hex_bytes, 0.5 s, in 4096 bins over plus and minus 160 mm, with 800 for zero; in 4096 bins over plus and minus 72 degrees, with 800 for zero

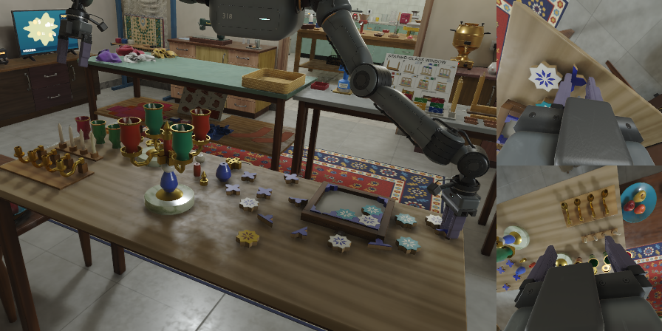R -549 248 1255, -13 95 -28, -86 3 51, 94. L 590 579 892, 0 100 0, 0 0 -100, 30. Base. Camera 605, 2 42 91, 100 -6 0

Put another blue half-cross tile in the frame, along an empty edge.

8008008008008008000007FE7FD798800800800BA2800800800
